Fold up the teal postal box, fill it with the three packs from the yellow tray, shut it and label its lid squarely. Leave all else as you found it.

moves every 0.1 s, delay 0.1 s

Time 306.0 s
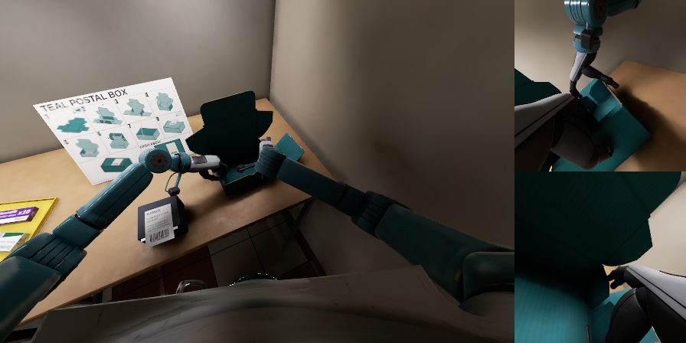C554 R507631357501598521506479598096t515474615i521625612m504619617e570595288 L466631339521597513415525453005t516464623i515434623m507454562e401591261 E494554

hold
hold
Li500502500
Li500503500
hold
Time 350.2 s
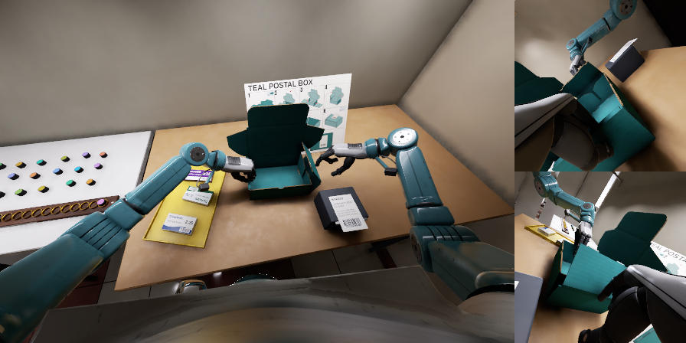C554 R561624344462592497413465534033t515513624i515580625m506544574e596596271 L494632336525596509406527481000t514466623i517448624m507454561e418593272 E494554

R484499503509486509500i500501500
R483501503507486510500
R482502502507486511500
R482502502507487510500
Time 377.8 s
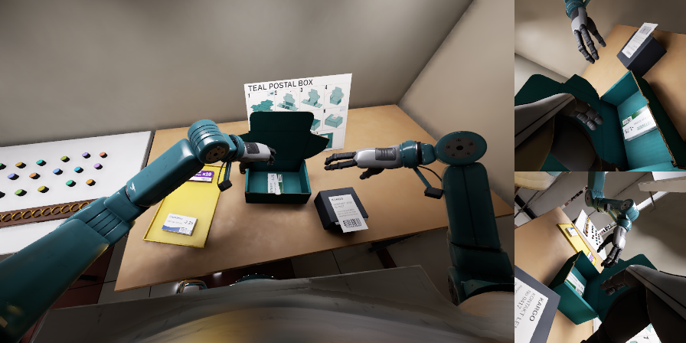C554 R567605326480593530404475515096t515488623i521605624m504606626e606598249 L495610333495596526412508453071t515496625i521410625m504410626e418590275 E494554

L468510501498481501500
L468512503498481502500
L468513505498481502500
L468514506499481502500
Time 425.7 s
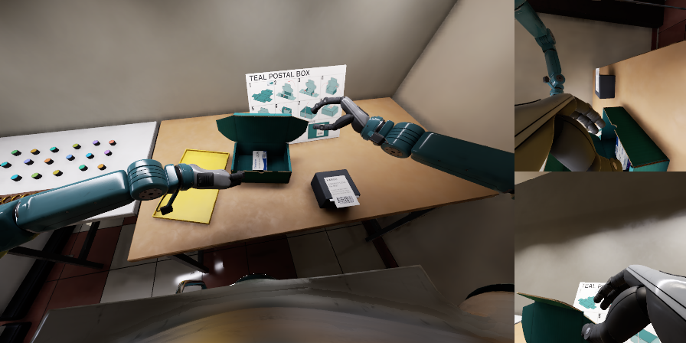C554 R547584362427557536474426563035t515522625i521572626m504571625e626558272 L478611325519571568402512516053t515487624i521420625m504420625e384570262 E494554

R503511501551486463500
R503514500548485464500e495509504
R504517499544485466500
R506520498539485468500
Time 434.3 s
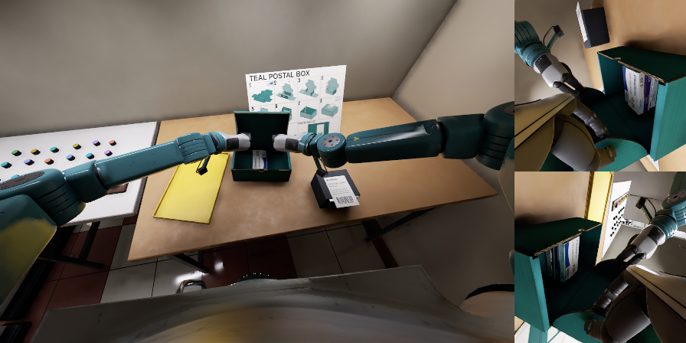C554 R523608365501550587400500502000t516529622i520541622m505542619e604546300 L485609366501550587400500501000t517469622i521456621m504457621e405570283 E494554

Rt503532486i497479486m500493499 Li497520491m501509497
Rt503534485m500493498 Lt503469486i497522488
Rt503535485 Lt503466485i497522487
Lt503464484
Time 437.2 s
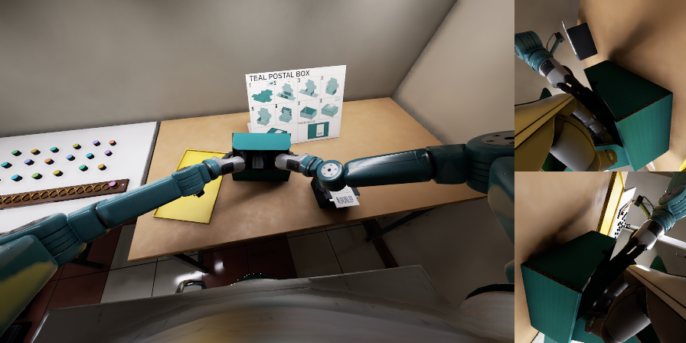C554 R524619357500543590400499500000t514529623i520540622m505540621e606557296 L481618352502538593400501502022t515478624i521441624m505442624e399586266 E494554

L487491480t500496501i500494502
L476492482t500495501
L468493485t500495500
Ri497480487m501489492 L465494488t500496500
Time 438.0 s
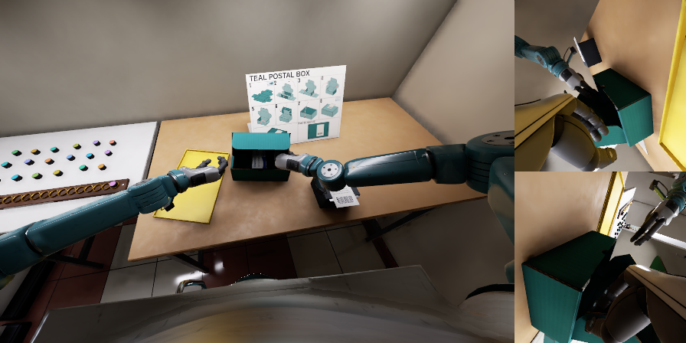C554 R524619357500543590400499500000t514529623i520540622m505540621e606557296 L462612340502538593400501502021t515472625i521435626m504435625e383577252 E494554

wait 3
Rt507534485m501488491
L500501501
hold
hold
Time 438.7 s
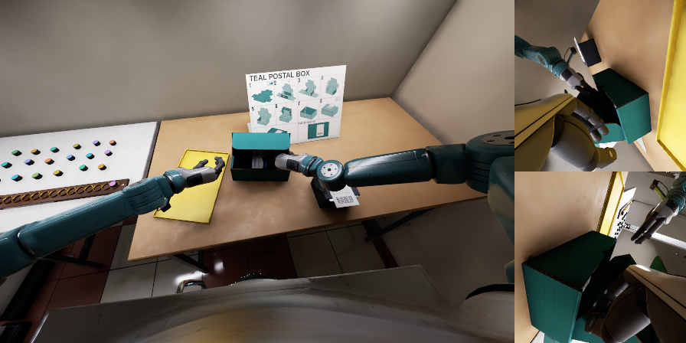C554 R524619357500543590400500500000t515529623i520540622m505540621e606557296 L462613340502538593400501502021t515471625i521435626m504435625e383578252 E494554

hold
L501488502497495499500t500505500i500495500m500495500
L503475503493491498500t500511500i500489500m500489500
L506468504490488497500t500516500i500484500m500484500
L507468505489486497500t500516500i500484500m500484500
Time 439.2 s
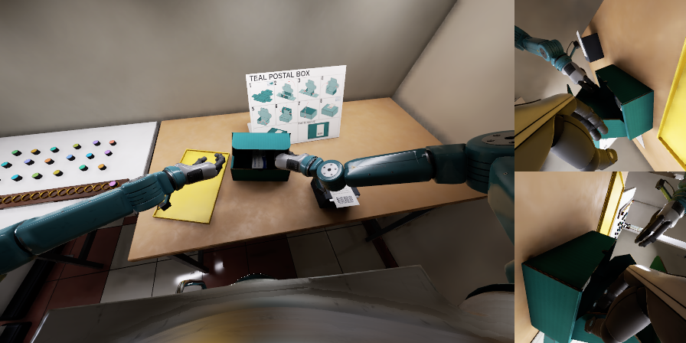C554 R524619357500543590400500500000t515529623i520540622m505540621e606557296 L463604341493546589401503490040t515481625i521426626m504426625e383575257 E494554

Rt507534485m501487490 L507470505489485497500
L508472506489485496500
L509475507489485496500
L509478508490485496500
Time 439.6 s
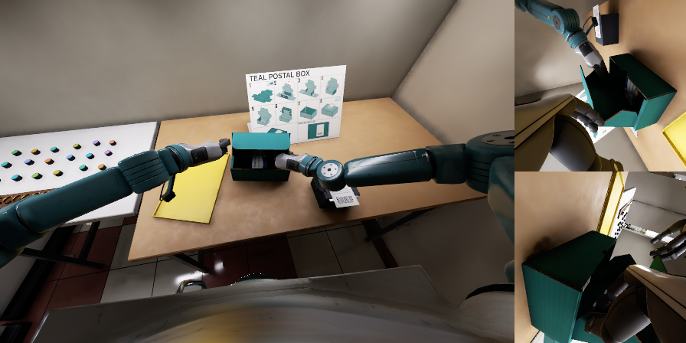C554 R524619357500543590400500500000t515529623i520540622m505540621e606557296 L465594343479558579404505471061t515491625i521415626m504415625e389573268 E494554

L510481508490485496500e523495529
Re499498502 L510483509490485495500
L511486509490485495500
L511488509490485495500
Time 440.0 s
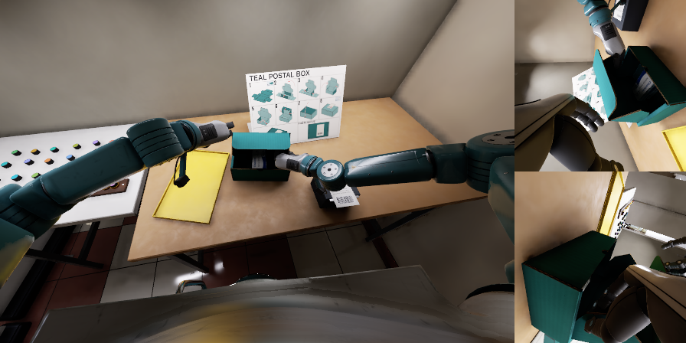C554 R524619357500543590400500500000t515529623i520540622m505540621e606556296 L469586346467572561415505448061t515491625i521415626m504415625e400571280 E494554

L512490510491485495500
L513492510491485495500
Rt508534485m502486489 L513494510491485495500
L513496510491485495500
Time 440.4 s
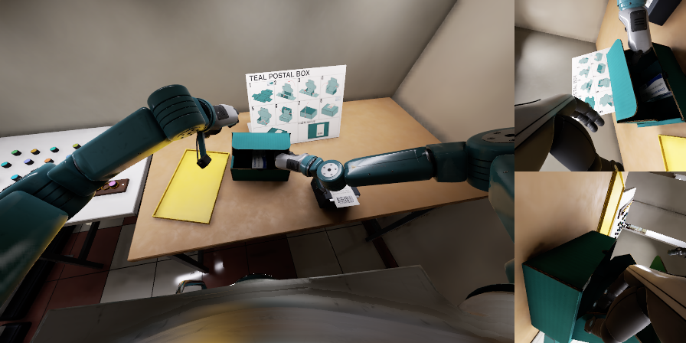C554 R524619357500543590400500500000t515529623i520540622m505540621e606556297 L474583349461582542429503430061t515491625i521415626m504415625e413569288 E494554

L514497510491485494500
L514498510491485493500
L515500510491485494500
L515501510491485494500e525488510
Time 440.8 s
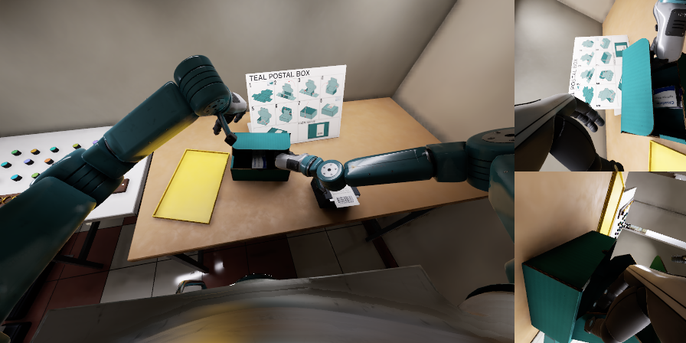C554 R524619357500543590400500500000t515528623i520540622m505540620e606556297 L479582352462589524444498417061t515491625i521415626m504415625e426566294 E494554

L516502509491486493500e520483510
L516503509491486493500e518482509
L516504509492486493500e520483508
L516504509492485492500
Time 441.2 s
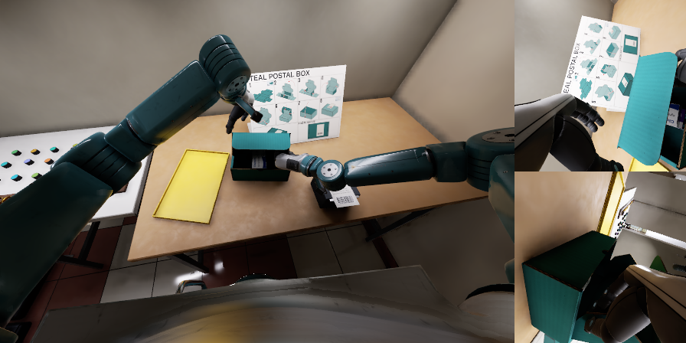C554 R524619357500543590400500500000t515528623i520540622m505540620e606556297 L487583356469595501465490407061t515491625i521415626m504415625e435559298 E494554

L517504508491486492500
L517505507491486492500e523490503
Ri497481488m502485488 L518505507492486492500e520485503
L518506506492486492500e520484502
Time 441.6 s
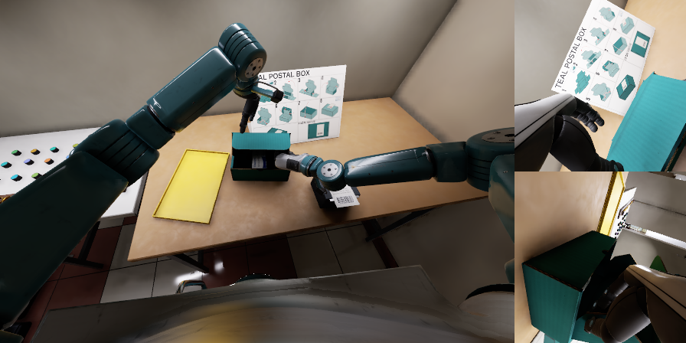C554 R524619357500543590400500500000t515528623i520540622m505540620e606556297 L495586358482597483484480403061t515491625i521415626m504415625e445554299 E494554

L519505505491487491500e521485501
L518507504491488491500e520487500
L513513501494490494500e511494499
L508518497497494496500e501501500
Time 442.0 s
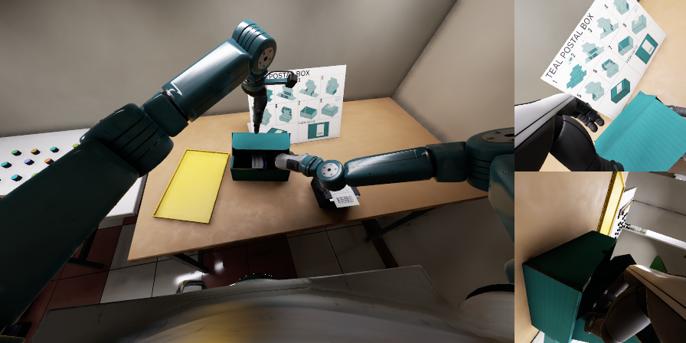C554 R524619357500543590400500500000t515528623i520540622m505540620e606556297 L502588359497595470497470405061t515491625i521415626m504415625e452549299 E494554

L503521495e494506501
L500520494e491507501
L500513496e494505500
Le498502500
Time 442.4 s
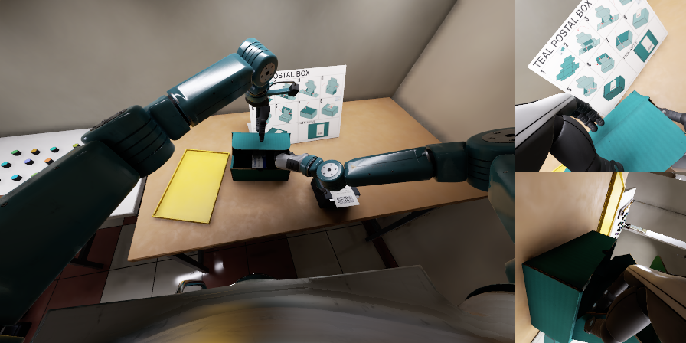C554 R524619357500543590400500500000t515528623i520540622m505540620e606556296 L504596357500595468500468405061t515491625i521415626m504415625e450551299 E494554

L500501500
hold
Rt507527491i498486492m501488491
R502502500t502509498i499495498m501496497
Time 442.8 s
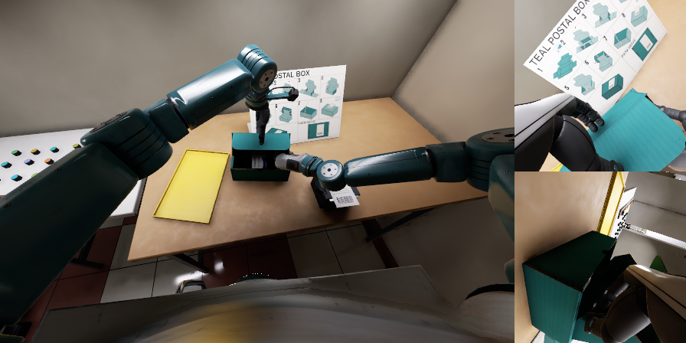C554 R524619357500543590400500500000t515528623i520540622m505540620e606556297 L504597356500595468500468405061t515491625i521415626m504415625e450551299 E494554

R503502500t500499500i500501500m500501500
R503502500i500501501
R503502500t501499499i500502501m500502500
R504501500t501499499i500502501m500502500
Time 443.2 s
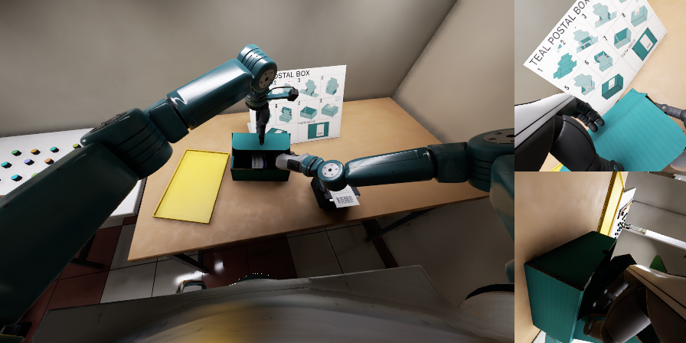C554 R525620357499543590400499500001t514525624i520541622m505541621e606556296 L504597356500595468500468405062t515492625i521415626m504415625e450551299 E494554

R504500499t501496500i500508502m500508501
R503497492t500495501i501518501m499522504 Lt500500499
R502493484t500498501i500526501m500523503
R501491479t500502501i500520500m500515503 L500500500500499500500
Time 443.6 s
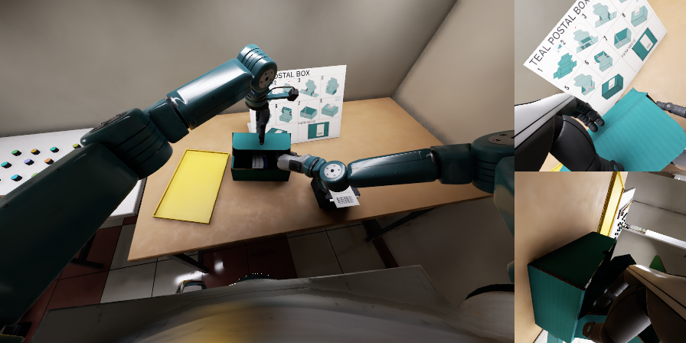C554 R526618354500544590400499500022t515521624i521556625m504560624e609556294 L504597356500595468500468405061t515491624i521415626m504415625e450551299 E494554

R503491478t500505501i500509501m500504501
R512492479t500506500
R523492481t500505500
R532493483e527489473 Lt499500501
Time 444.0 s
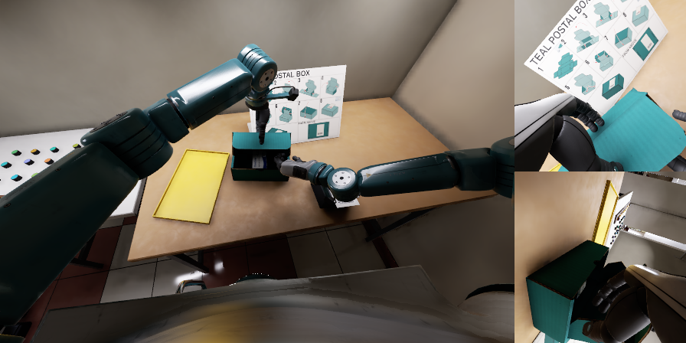C554 R532615345500544590400499500022t515527624i521565626m504564625e616553288 L504597357500595468500468405062t515492624i521415626m504415625e450551299 E494554

R535494486
R532495489
R525496492
R514498496
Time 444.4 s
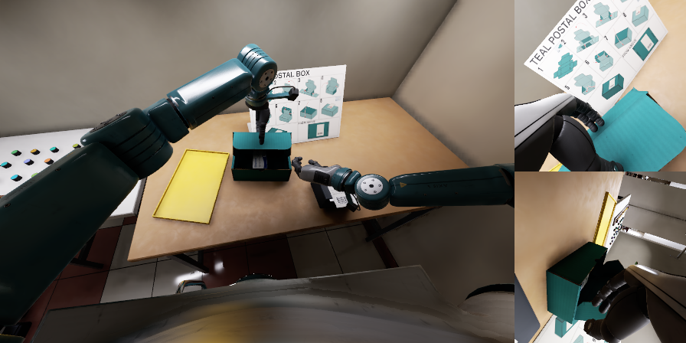C554 R544612340500544590400499500021t515528624i521565626m504564625e625550276 L504597357500595468500468405062t515492625i521415626m504415625e450551299 E494554

hold
hold
R500500500
Lt501500500
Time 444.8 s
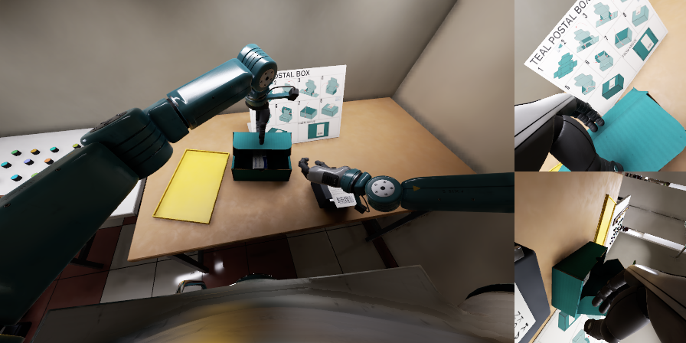C554 R546612339499544590400499500021t515529624i521565626m504564625e626549275 L504597356500595468500468405062t515492625i521415626m504415625e450551299 E494554

L501502498503500500500t500496500i500504500m500505500
L501505495510501500500e481504501
L501509491515501500500t500496500m500501500e473506501
L501512488516500500500t500496500i500499500m500499500e473511498
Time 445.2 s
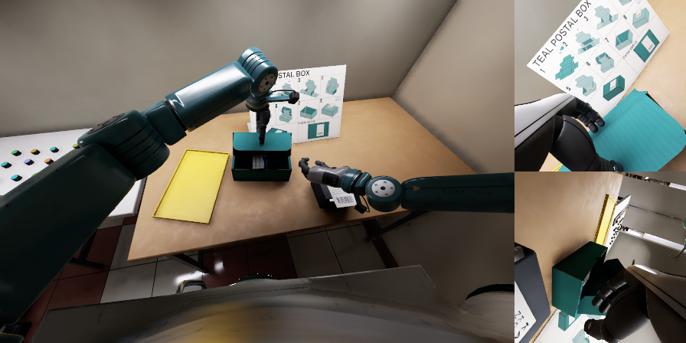C554 R546612339499544590400499500021t515529624i521565626m504564625e626549275 L504599355499598481500481402057t515490625i521418626m504418625e443553299 E494554

L502513488516500499500m500498500e479514497
L502512490517500499500t500496500
L502511492517500500500t501496500
L501512493517500500500t502494500i500504500m500503500
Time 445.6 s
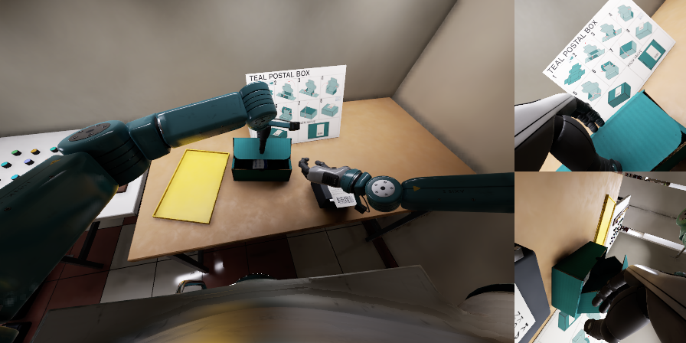C554 R546612339499544590400499500021t515529624i521565626m504564625e626549275 L505603352500600506500506400056t514487625i521416626m504416625e436558298 E494554

L501511494518500500500i500505500e492519493
L500511495518500500500i500506499m500504499
L501511496517500499500t501495499i500506499m500504499
L501511497517500500500t501495499
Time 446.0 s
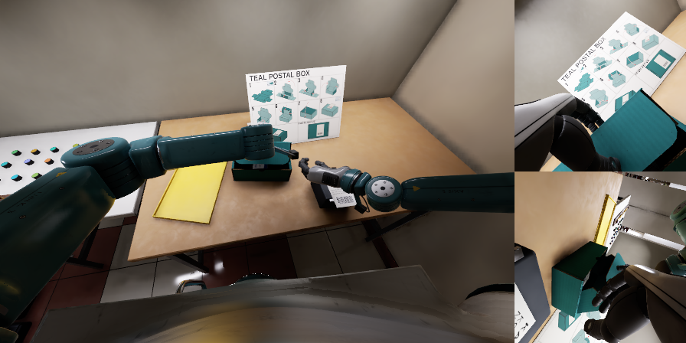C554 R546612339499544590400499500021t515529624i521565626m504564625e626549275 L505607350500595531499531405049t514484624i521420625m504419625e433566295 E494554

L500511497518500500500t501495499i500504500m500503500
L500511497518500500500t501495499i500504500
L500512497518500500500t501495500i500504500m500503500
L500513497518500500500i500505500e504514494
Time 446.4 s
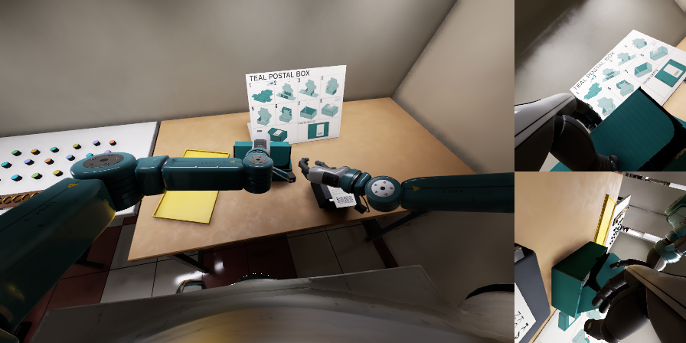C554 R546612339499544590400499500021t515529624i521565626m504564625e626549275 L505611350501584554499554416045t514481624i521422625m504421625e432572292 E494554

L500514497518499500500t501496500m500503500e506514494
L500515496517499500500t501496500e508516492
L500513496513500500500t501495500i500504500m500503500e507514492
L500507499
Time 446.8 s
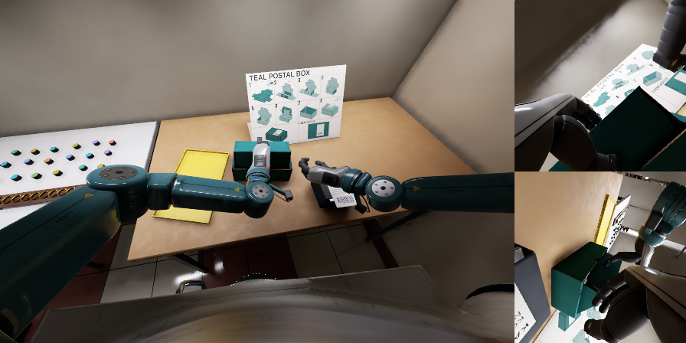C554 R546612339499544590400499500021t515529624i521565626m504564625e626549275 L505615348501571571499571429042t514480624i521423625m504423625e435578289 E494554

Lt501497500i500503500m500502500
Lt501499500
Li500502500m500501500
L499503500497500500500t500501500i500501500
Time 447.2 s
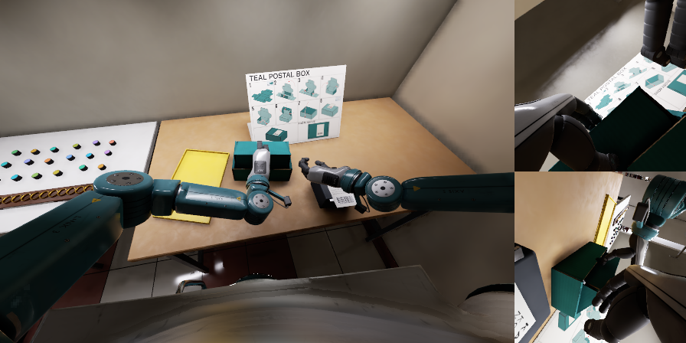C554 R546612339500544590400499500021t515529624i521565626m504564625e626549275 L505616348501568573499573432042t514480624i521424626m504423625e435578289 E494554

L499505497490500500500
L499506495485499500500m501500500
L500506495483499500500
L500507496482500500500t501503500i500500499m500499500e497493504
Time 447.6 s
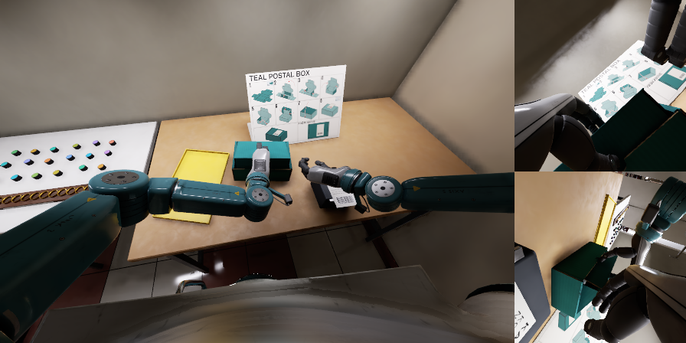C554 R546612339499544590400499500021t515529624i521565626m504564625e626549275 L505619345500583556500556417044t514481624i521422626m505422625e433577289 E494554

L500506497482501500500t501503500e497491505
L500504497485500501500m499500500
hold
L500501500498500500500m500503499
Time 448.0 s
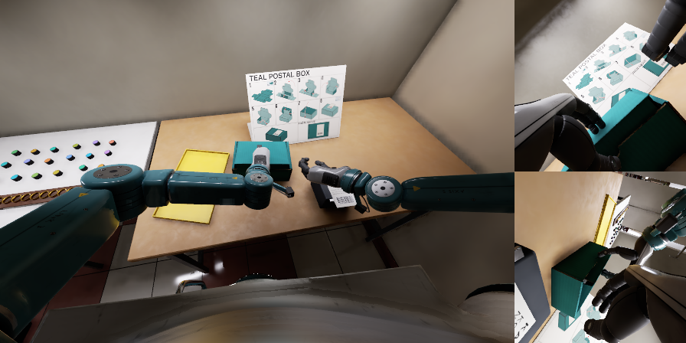C554 R546612339500544590400499500021t515529624i521565626m504564625e626549275 L505621344500591542499542409048t515484624i521422625m504420626e433575291 E494554

hold
Li500500501m500504500
L500500500499500500500m500504500
L500501499496500500500
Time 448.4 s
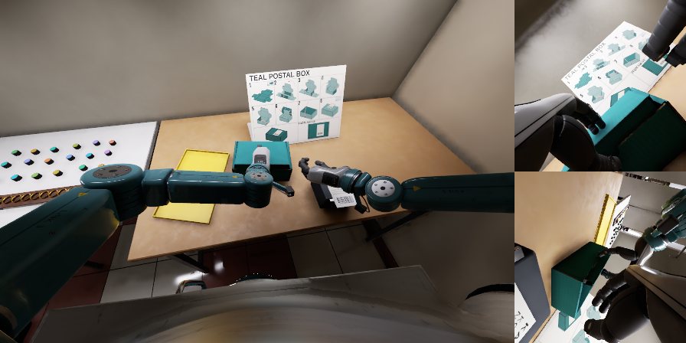C554 R546612339500544590400499500021t515529624i521565626m504564625e626549275 L505621344500591542499542409048t515484624i521422626m504421626e433575291 E494554

L500503499493500500500m500504499
L500503499491500500500
L500504499490500500500m500504499
L500507499489500500500
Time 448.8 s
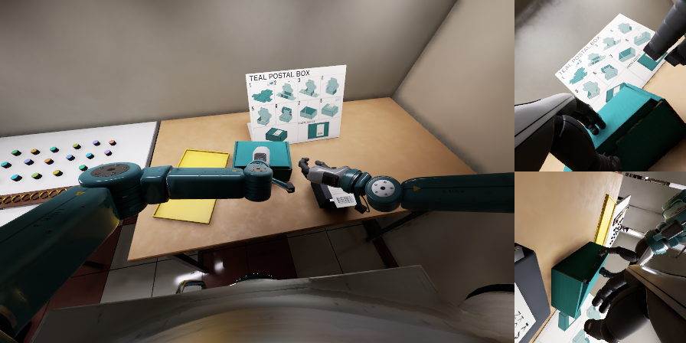C554 R546612339500544590400499500021t515529624i521565626m504564625e626549275 L505622343500595530499530405047t515484624i521422626m504423625e433574291 E494554

L500509500489500500500
L500506500
Lm500502500
Lm500501501
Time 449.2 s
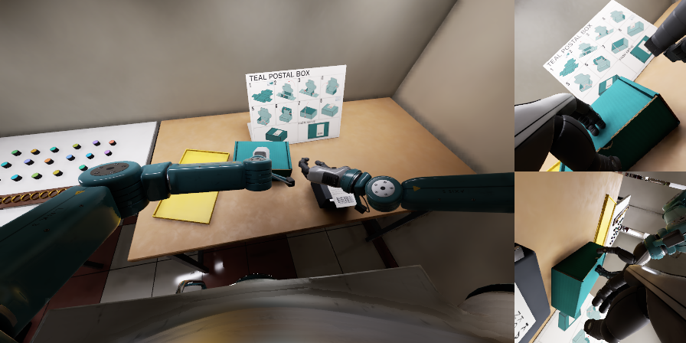C554 R546612339500544590400499500021t515529624i521565626m504564625e626549275 L505624343500598521499521402046t515484624i521422626m504424625e433574292 E494554

L500502500i500501499m500500501
R503500498500501501500t500498500i500502500m500503500 L500500500t500496500i500505499m500504500
R511500492501503506500 L500494500499500500500t500491500i500510500m500509500
R519500484503506511500i500502500 L499488501499501500500t500488500i500511500m500512500
R522498477504508514500 L497484503501504499500t500489500i500511500m500512500e489489504
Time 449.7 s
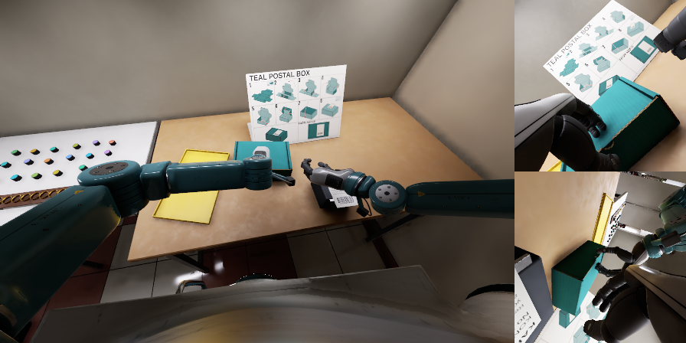C554 R550612336500542591400491504025t515527624i521567626m504567625e629550269 L505622343500598520499520402031t515477624i521430625m504432625e433573292 E494554

R521497474504509515500 L495485505503508497500t500489500i500512500m500512500
R517496473503509516500 L494489508503510496500t500490500i500510500m500505500
R514497473503509516500 L493493509504511497500t500497500i500505500m500505500
R512498474503510515500 L493495510504512497500t500496500i500503500
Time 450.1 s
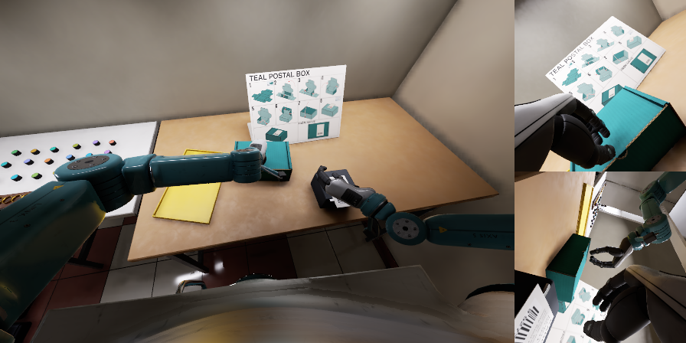C554 R558610325503538592407468516025t515527624i521567626m504567625e632551260 L503617346507597524486525404009t515466625i521442625m504441625e425569292 E494554

R511499475503511515500 L493497511504512497500t500497499i500503499
R509499476503510516500 L493498513504512497500t500499500i500501500
R508500477503510516500 L492498514504511497500t500497499i500502499m500501499
R508502479503511515500 L492498514504511497500t501491497i500506498m500503499
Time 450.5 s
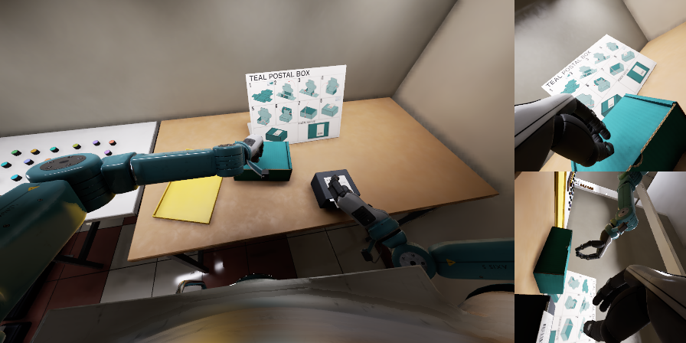C554 R563610313509536593422444529025t515527624i521567626m504567625e632554259 L500615352517594528470532410004t515463624i521444625m504444625e417567290 E494554

R508504481503511515500 L493499515504512497500t500501500i500499500m501500500
R507505483503511515500 L493500516504512498500t500496499i500502500m500501500e490490500
R507505484502511515500 L493500516504512498500t500493498i499504499m500502499
R507506486502511515500 L494499516503512498500t501490497i499507498m500503499
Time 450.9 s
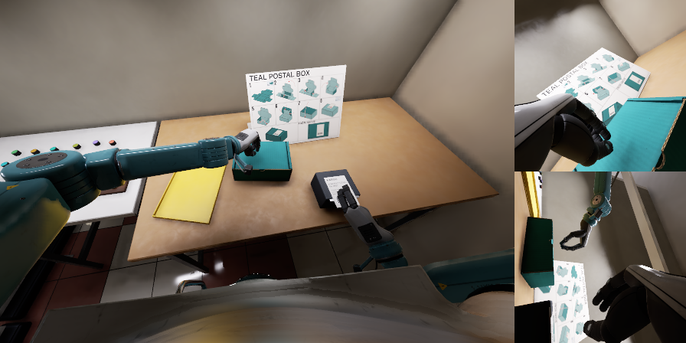C554 R567612306516536592442428538025t515527624i521567626m504567625e629563261 L497615359525592530455538419000t515458622i521447624m504446624e412564290 E494554

R507508488503511514500e491524498 L494500516503512498500t499504502i500497501m500498501
R507510490503511514500e490525494 L493500517504512499500t500506502
R507511491502511515500e490524493 L494500517504512499500
R507512493502511515500e490523492 L495499517503512499500
